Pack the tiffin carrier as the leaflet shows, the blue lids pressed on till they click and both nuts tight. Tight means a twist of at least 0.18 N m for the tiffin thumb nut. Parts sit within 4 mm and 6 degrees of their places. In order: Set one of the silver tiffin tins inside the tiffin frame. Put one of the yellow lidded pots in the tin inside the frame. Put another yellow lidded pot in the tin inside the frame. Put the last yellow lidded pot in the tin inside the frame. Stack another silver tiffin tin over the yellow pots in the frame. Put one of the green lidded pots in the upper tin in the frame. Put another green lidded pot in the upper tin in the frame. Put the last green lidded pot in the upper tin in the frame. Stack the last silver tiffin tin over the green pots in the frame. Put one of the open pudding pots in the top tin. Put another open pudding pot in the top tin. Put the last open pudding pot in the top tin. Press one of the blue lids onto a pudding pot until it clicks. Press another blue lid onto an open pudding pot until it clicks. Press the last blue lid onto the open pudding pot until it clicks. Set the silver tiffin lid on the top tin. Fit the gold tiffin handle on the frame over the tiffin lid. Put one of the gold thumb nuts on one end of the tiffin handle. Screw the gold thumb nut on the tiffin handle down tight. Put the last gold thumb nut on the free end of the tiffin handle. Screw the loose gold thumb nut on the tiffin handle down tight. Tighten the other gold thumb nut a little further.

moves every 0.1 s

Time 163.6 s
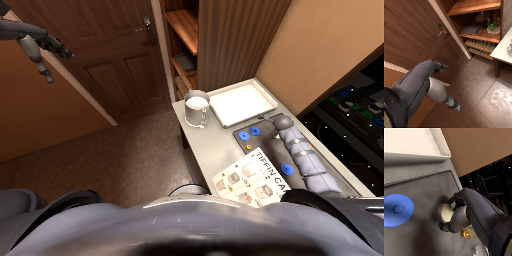C560 R620662336521596481568500573035t515511624i515578626m506543573r490540565l479539559e606613246 L397560340500600500501500400096t515512623i521394624m504394625r487393622l472396602e362554257

Rm500500497l501500497
Rt500513499i501487498m500500497r500500497l501500497
Rm500500497r500500497
R500499500m500500497l500500498
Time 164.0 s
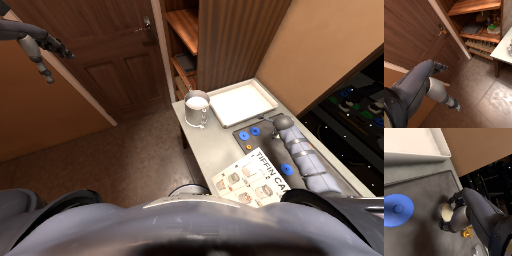C560 R620663336521596481568500573034t515512624i515577625m506544569r490540561l479539555e606613246 L397560340500600500501500400096t515512623i521394624m504394625r487393622l472396602e362554257

R500492500m500500497r500500497l500500498
R500484500
R500478500m500500497r500501497l500501498
R500474500
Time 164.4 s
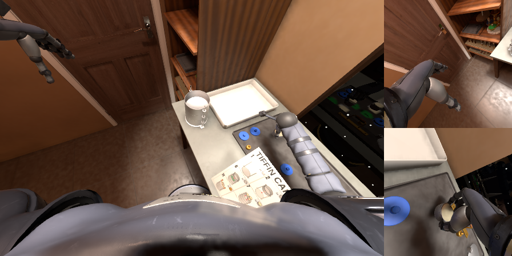C560 R620656336521596481568500573034t515512624i515577625m506544566r490541558l479540553e607612247 L397560340500600500501500400096t515512623i521394624m504394625r487393622l472396602e362554257

R500463500m500500497r500501498l500501498e511490505
R500453500e513487508
R500446501e512486511
R500444500t501513499m500501499r499501499l500501499e511486513
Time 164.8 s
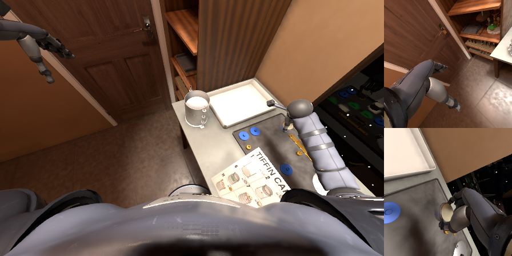C560 R620636336521596481568499573034t515512624i515577625m506544564r490541557l478541552e612607249 L397560340500600500501500400096t515512623i521394624m504394625r487393622l472396602e362554257

R500444500e511486516
R500444500e510485519
R500444500e509483521
R500444500
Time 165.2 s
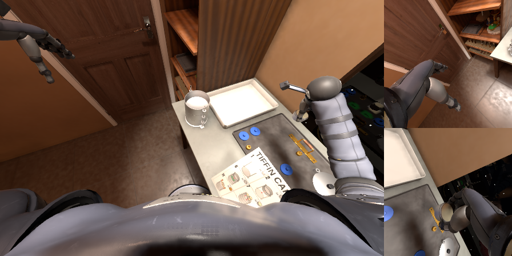C560 R620612336521596481569499573034t515512624i515577625m506545563r490542556l478542551e616601257 L397560340500600500501500400096t515512623i521394624m504394625r487393622l472396602e362554257

R500447501e511477522
R500451501e526456514
R500461500e530448506
R501472499e522458501
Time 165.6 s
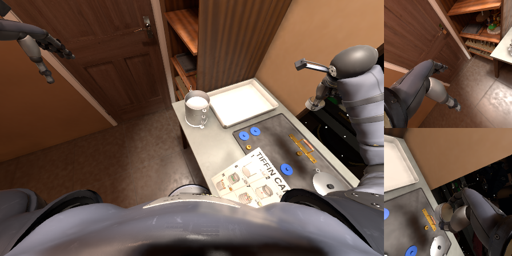C560 R620593336521596481569499573034t515512624i515577625m506545563r490542556l478542551e625585263 L397560340500600500501500400096t515512623i521394624m504394625r487393622l472396602e362554257

R500485500e510478501
R500495500e504492499
hold
hold
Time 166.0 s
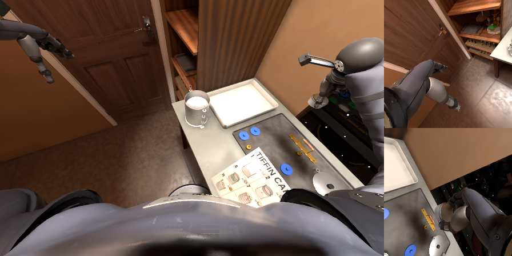C560 R620591336521596481569500573034t515512624i515577625m506545563r490542556l478542551e628579263 L397560340500600500501500400096t515512623i521394624m504394625r487393622l472396602e362554257

R495489505500499501500e503486507
R488480510500497501500e505473513
R478476518500495500500e502468522
R468478525500493500500e496472530
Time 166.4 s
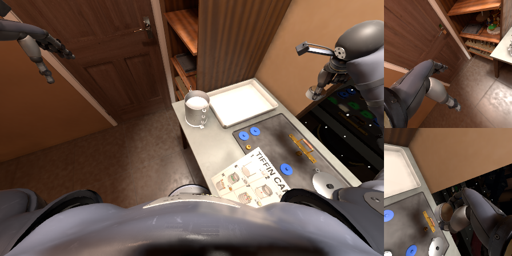C559 R613583342521596482565500576034t515512624i515577625m506545563r490542556l478542551e629570269 L397560340500600500501500400096t515512623i521394624m504394625r487393622l472396602e362554257

R460482529501490500500e488481536
R456486531501488500500e483490537
R454491531500486500500e482490534
R453494529500484501500e483485530
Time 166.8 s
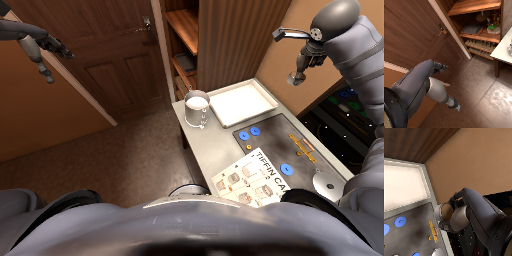C560 R595578354525596486550500587034t515512624i515577625m506545563r490542556l478542551e622564284 L398560340500600500501500400096t515512623i521394624m504394625r487393622l472396602e362554257

R451498526500482501500e482491527
R451500524501481500500e479499526
R451503522501481501500e479503523
R451504520501481501500e479503521
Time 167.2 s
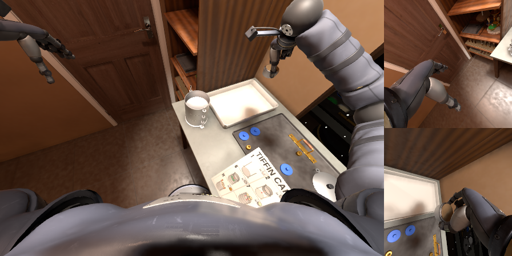C560 R574579365527596493524500597034t515512624i515577625m506545563r490542556l478542551e614562295 L398560340500600500501500400096t515512623i521394624m504394625r487393622l472396602e362554257

R452507518500481501500e478504520
R452509516500481500500e479504518
R451511513501480500500
R450513511501480501500
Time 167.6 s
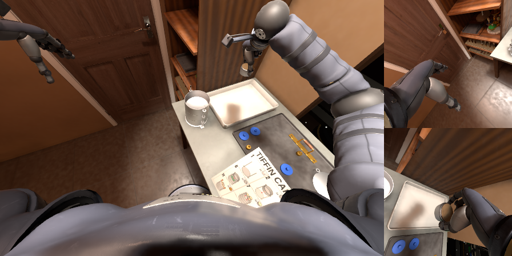C560 R553583372528596501495500600034t515512624i515577625m506545563r490542556l478542551e604563303 L397560340500600500501500400096t515512623i521394624m504394625r487393622l472396602e362554257

R449517508501482501500
R450521506500483501500
R451524504500484500500
R453527503501486500500
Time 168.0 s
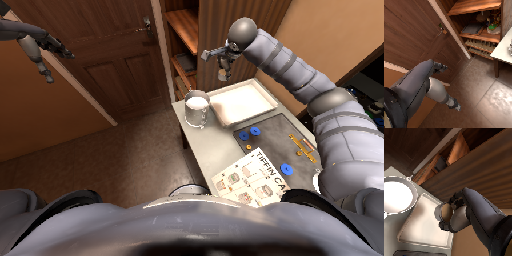C560 R531592375527596508471500596034t515512624i515577625m506545563r490542556l478542551e594568309 L397560340500600500501500400096t515512623i521394624m504394625r487393622l472396602e362554257

R456533500501488501500
R460537499500490501500
R468542498500493501500
R477543498500496500500
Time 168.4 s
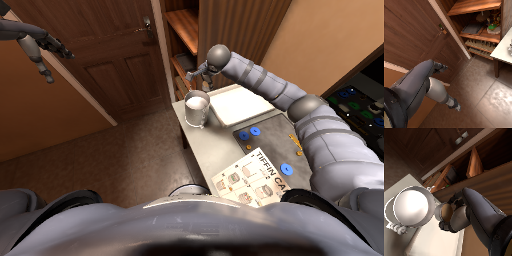C560 R517606375525596511459500591034t515512624i515577625m506545563r490542556l478542551e585576311 L398560340500600500501500400096t515512623i521394624m504394625r487393622l472396602e362554257

R487537498500498500500
R495527499
R499514500
hold
